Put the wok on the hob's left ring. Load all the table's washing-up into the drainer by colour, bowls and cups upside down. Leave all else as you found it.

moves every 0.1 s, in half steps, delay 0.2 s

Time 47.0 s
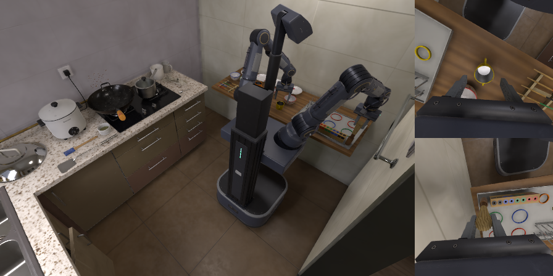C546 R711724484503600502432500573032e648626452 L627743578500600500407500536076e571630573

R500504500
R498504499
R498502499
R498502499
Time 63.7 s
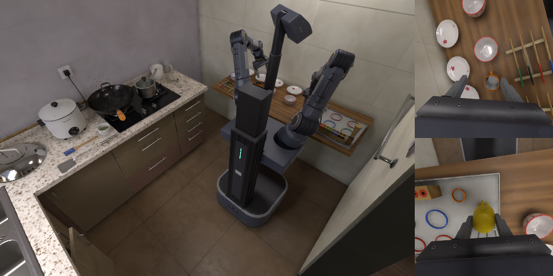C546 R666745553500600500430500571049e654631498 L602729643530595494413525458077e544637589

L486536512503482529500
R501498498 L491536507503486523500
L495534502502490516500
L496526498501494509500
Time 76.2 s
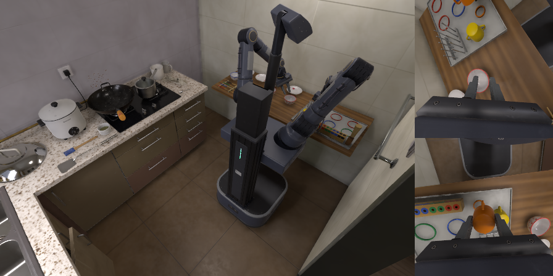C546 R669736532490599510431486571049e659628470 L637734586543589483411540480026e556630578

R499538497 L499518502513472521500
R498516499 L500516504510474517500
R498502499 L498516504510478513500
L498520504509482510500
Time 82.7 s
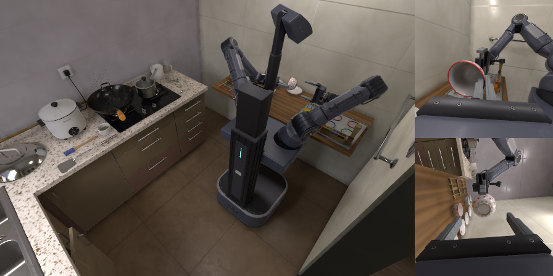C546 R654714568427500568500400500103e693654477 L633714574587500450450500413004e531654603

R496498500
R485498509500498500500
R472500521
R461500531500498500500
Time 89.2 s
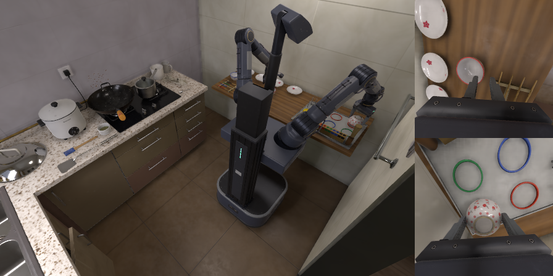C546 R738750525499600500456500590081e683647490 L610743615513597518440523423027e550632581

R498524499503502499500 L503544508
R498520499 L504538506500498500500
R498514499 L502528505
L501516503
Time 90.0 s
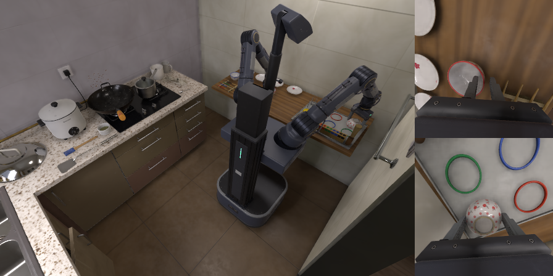C546 R738757525500600501457499590081e686650492 L612756618513597518441522423027e560637589

hold
hold
hold
hold
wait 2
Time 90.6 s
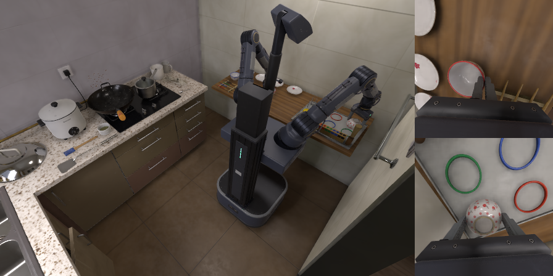C546 R738757525500600501457499590081e685650492 L612756618513598518441522423004e560637589

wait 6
R498500499502500501513 L498470499
R498496499 L498444499499500497500
R498474499 L501432498494502493500
R500444500 L502436496490502487500
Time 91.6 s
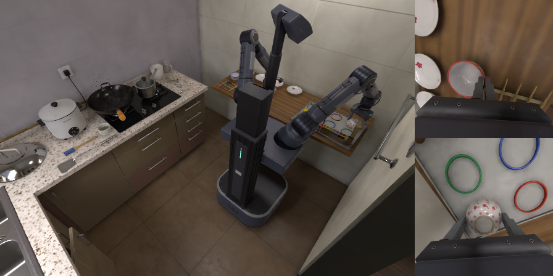C546 R738757525500600501457499590081e685650492 L612752618513598518441522423004e558636588

R499422502507498505500 L503444493484500480500
R495416502513496510509 L506452490479500476500
R494414504520494515500 L511456485477502473500
R488416508527494520500 L510458480477502471500
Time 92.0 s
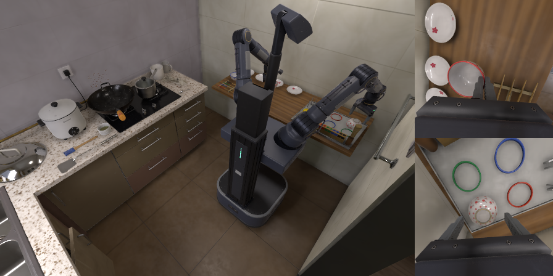C546 R738745525497600504456495590101e683646489 L613740617524597508443521421004e547633583

R478418512528494522500 L512458477479502472500
R466422519528494522500 L513460473477502473500
R449436529528492520500 L517462470477502473500
R434450533530492521500 L518466466477502471500e473508502
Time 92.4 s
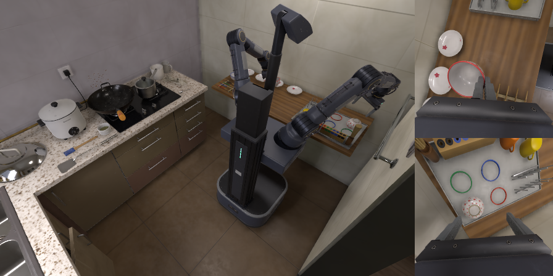C546 R735729527485597520455475586103e681642479 L615732613541591494445519419004e538633581

R425468536529494523500 L519470460477502471500
R421482539528494522500 L517474459477502473500
R418490542528494520500 L519476458477502471500
R419494540528494520500 L519480458477502471500
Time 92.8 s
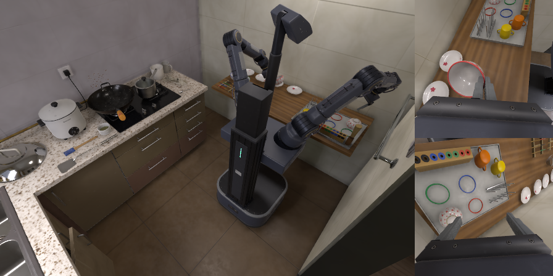C546 R720717535466585541457447573103e678639473 L620724605560577477448515416004e533634580

R419496538528494520500 L518484456478502474500
R417498539529492523500 L519486454477502473500
R419496538528492522500 L518486456477502473500
R419496538528494522500 L518486457477502471500
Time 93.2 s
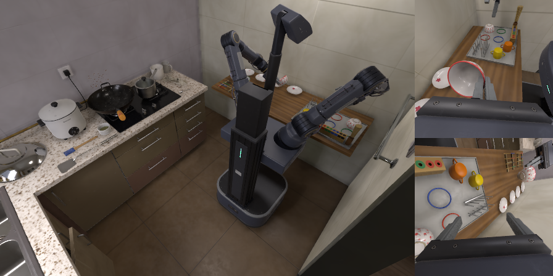C546 R703716545453568556464427558103e677638469 L624720596573558464449511415004e530636583

R417494537530494521500 L518486457477502471500
R421494534528494520500 L516486457478500474500e477548545
R420494536528492520500 L516486457477500473500
R421494534528492520500 L515486459478502474500
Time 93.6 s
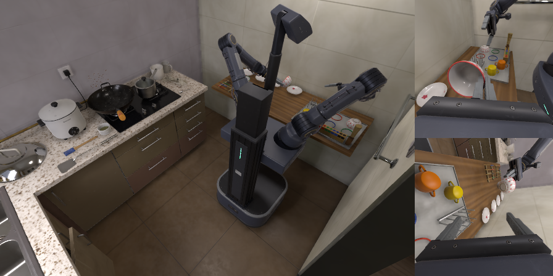C546 R685716553440546565474412539103e679640469 L628717586582535455450507414004e526643590

R420494536529494523500 L515486463480502475500
R423494533528494520500e531532524 L512486466481502477500
R431494530525494519500 L510490472486502481500
R435494527523494518500 L507492477488502486500
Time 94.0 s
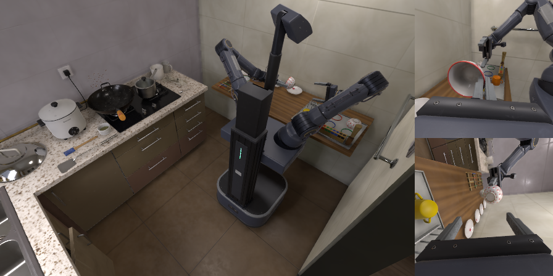C546 R668715562431521569488402518103e685645471 L632715578586511451450502413004e522656601

R448496522520496515500 L504494486494500493500
R462496514515498511500 L500498494499500497500
R478496506
L498498499
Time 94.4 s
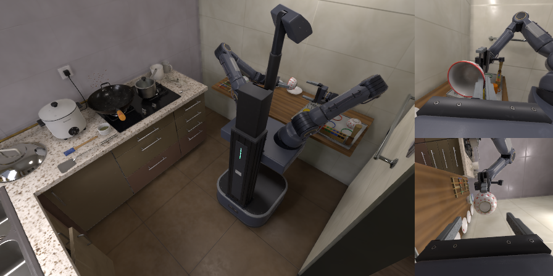C546 R657714567427503569498400503103e691653476 L633713575586500450450500414004e521664607

hold
R501500498500498500500
R501500498
hold
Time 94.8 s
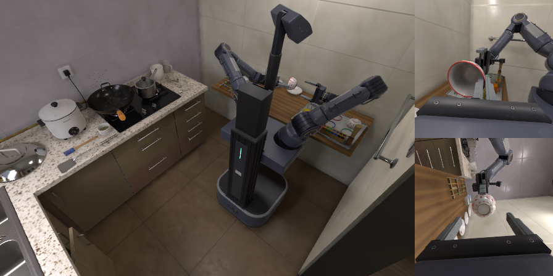C546 R654714568427500569500400500103e693654477 L633713574586500450450500414004e521664607

R496498498
R485498509
R471498523
R460498533501498498500
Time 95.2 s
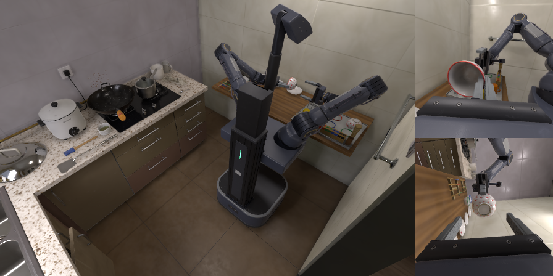C546 R654714568427500568500400500103e693654477 L633713574586500450450500414004e521664607

R454498537
R454498537
R458500533498498499500
R465498527
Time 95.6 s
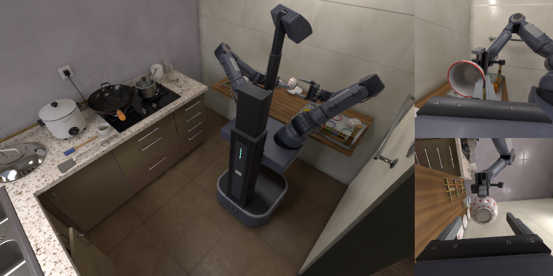C546 R645713576426500567500400499103e693656483 L633713575586500450450500414004e521664607

R475498520500500500500
R487498510
hold
hold
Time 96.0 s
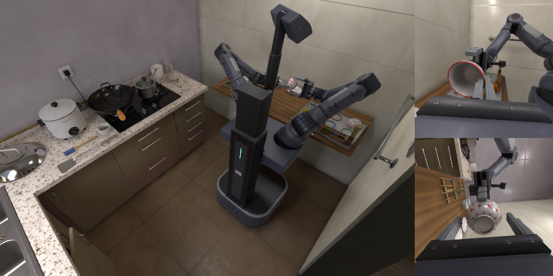C546 R639713582425500567500400500103e693657488 L633713575586500450450500414004e521664607

R499500497500500500472
hold
hold
hold
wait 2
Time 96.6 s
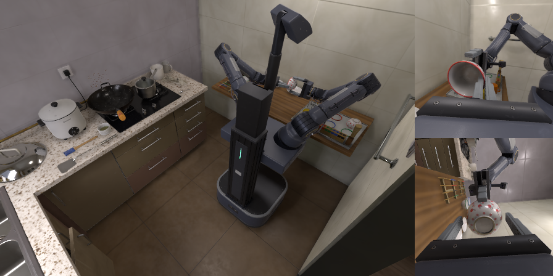C546 R639714582426500567500400500091e693658489 L633713575586500450450500414004e521664607

hold
hold
R501498498500500500493
L499498497501500498520
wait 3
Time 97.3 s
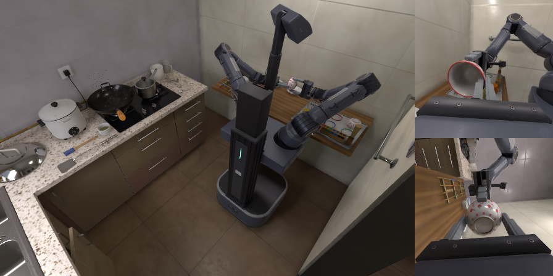C546 R639713582425500567500400500081e693657489 L633713575586500450450500414004e521665607

hold
hold
R502498496501500498500 L496500500
R516500483498502495500 L478500512
R533502466490502492500 L456500527501500503500
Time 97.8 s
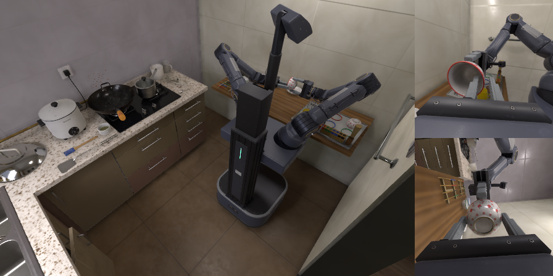C546 R639713582426500567500400500081e693657489 L633713574586500450450501414024e521665607

R548504457483502484500 L443502537504498510500
R553506457479502478500 L442506541512496518503
R561508458476502475500 L442508545516494524500
R564510460474502474500 L444510551518494529500
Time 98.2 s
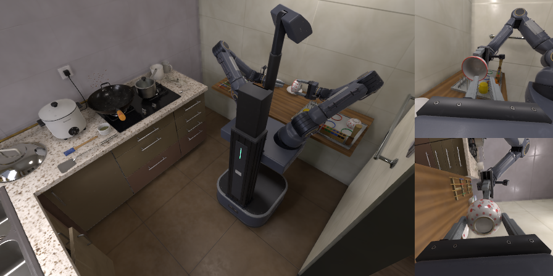C546 R647714575427513567491401509081e689651483 L623714581587506451451500413024e517658600

R565510462474502474500 L447512554518494529500
R568508466472504473500 L448514557518494529500
R572508467472504473500 L449514561520494530500
R575510470474502474500 L452514563520494530500
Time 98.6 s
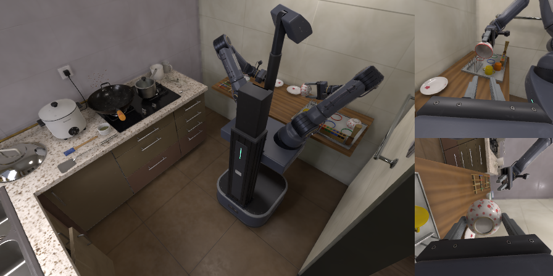C546 R661717566434540563473408529081e680641476 L611717593585530457454502411027e518643586

R576510473474502474500 L455514561518494529500
R575508475474504474500 L454514563518494529500
R575508475474504474500 L452514564520494530500
R573508474473502476500 L452512563518494529500
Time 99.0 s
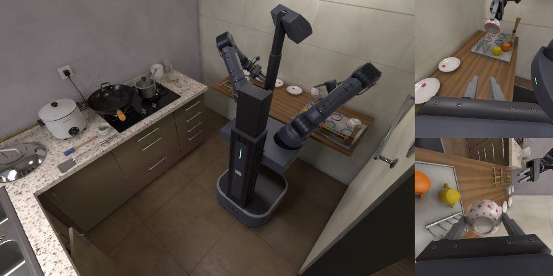C546 R678719560445564554457423547081e675637475 L601720607577554467458506410027e522636578

R575508475472502473500 L452512564518494529500
R575508475472504473500 L452512564520494530500e500500500
R575512475474504474500 L452512564520494530500
R575520475474502474500 L450512564520494530500
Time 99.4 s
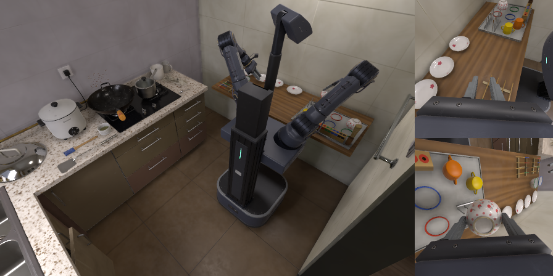C546 R692721555458581542446441560081e673636478 L592723620566572478460509409027e524634576

R571532475474502474500 L450512564520494530500
R562544476474502474500 L450512564520494530500
R547556481474502474500 L452516563519494527500
R537564483475504472500 L454520565518494529500
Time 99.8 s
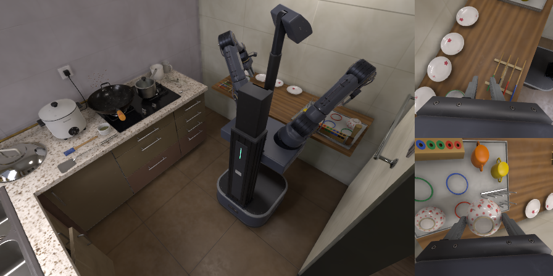C546 R709726550476594524439466571081e674637484 L581725634549587492461514409027e525634577

R524566488476504475500 L457530562520494530500
R513562490481502479500 L462540556520494530500
R505558493488500488500 L473546545519494527500
R502548496 L482548534516494524500
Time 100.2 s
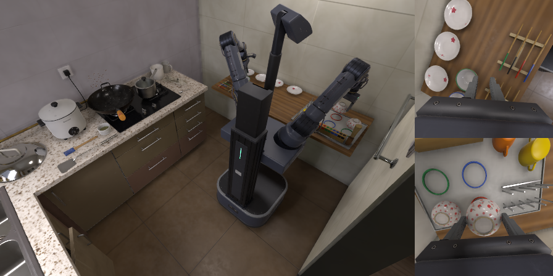C546 R718741547497600504437495577081e675640494 L570732650526596509462519410027e527636581

R499530497 L492546520512496518500
L497538512508498512500
L498520504
hold
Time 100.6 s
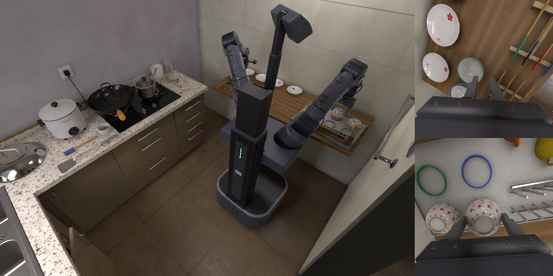C546 R718750546500600500437500577081e676644500 L567742657511598519461522410027e531639588

hold
hold
R501508498 L501514503
R501520498 L504532506
R498528499500502500500 L505542509e500526530
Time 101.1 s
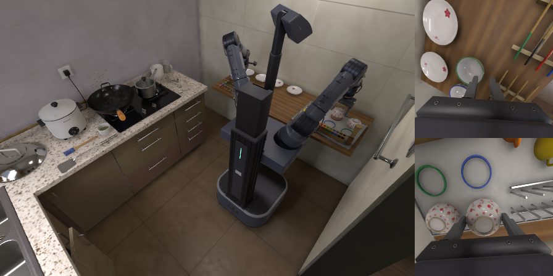C546 R718749546500600500436500577081e676644499 L567744658509597520461522411027e532640589

R498526499 L503542508
R499520497 L501536507
R502514496 L502528505
R501508498 L501514503
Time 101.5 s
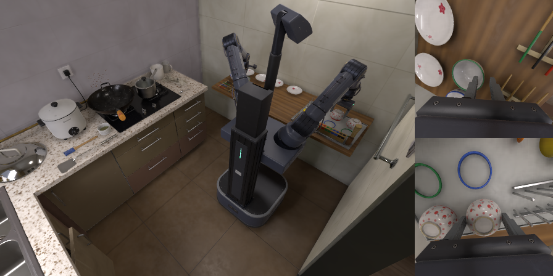C546 R718755546500600500437500578081e677646501 L568752660509597520461522411027e532645595

hold
hold
L499498497502500501474
hold
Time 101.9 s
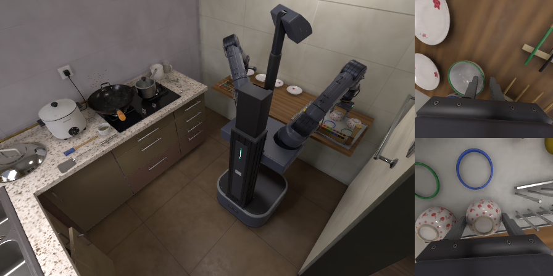C546 R718757546500600500437500578081e678647502 L568756661509597520461522411027e533647598

L501498498
hold
hold
hold
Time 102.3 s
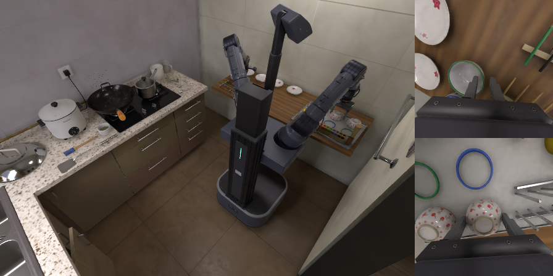C546 R718757546500600500437500578081e678647502 L568756660509597521461523411027e533647597

hold
hold
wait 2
R499500497502500501513 L499470497
R499496497 L501442498498500499500
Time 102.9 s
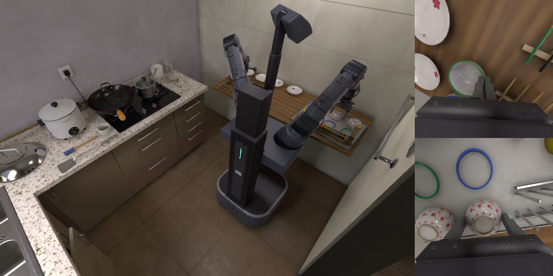C546 R718757546500600500437500578081e678647502 L569756660509597521461523411004e533647598

R499474497 L504422495496500494500
R500448500 L506416492491502485500
R497430501507500505500 L512412481488504478500
R496424500512498512509 L523414471484506472500
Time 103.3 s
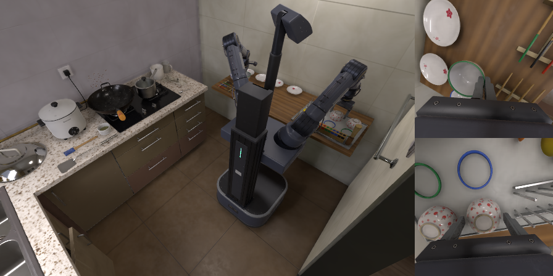C546 R718753546500600500437499578094e677646501 L569744660512598518462522410004e532643593

R496430500519498517500 L536430454482506471500e478490476
R494436504523498523500 L545444443480506470500
R489436506524498525500 L552462431480506470500
R484436508525498523500 L557476426482506471500
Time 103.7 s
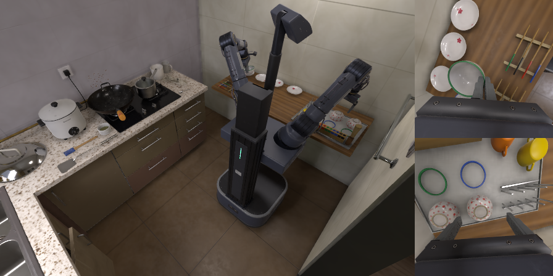C546 R717738547490599511437485576103e676641492 L575728652532595505462518409004e527639586

R474438511527498524500 L558484422480506470500
R465442511527496524500 L558488422481506468500
R453452513525496523500 L557490426483506469500
R443462518524498525500 L555490425482506471500
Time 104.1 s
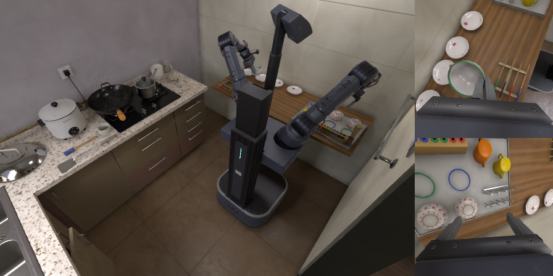C546 R713724549473591530441460570103e677639483 L588723636552585489461512409004e525637581

R438472520526498526500 L556490422480506470500e486508503
R435482521527498524500 L556488422480506470500
R434490518527498524500 L554488427482506471500
R434494518526498526500 L555488425481506468500
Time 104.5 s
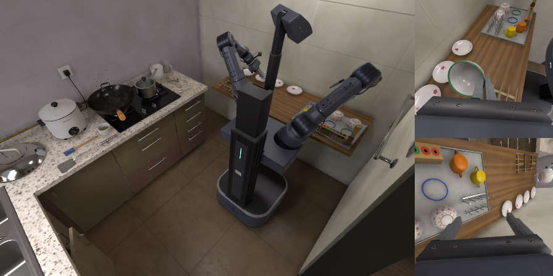C546 R702718553458580543448440560103e676638477 L599721622567571477460509409004e523637580

R436496519524498525500 L553488424480506470500
R433496520525496523500 L554486423480506470500
R434496518527496524500 L554486423483506469500e480538537
R435496516527498524500 L553486424481506468500e478550547
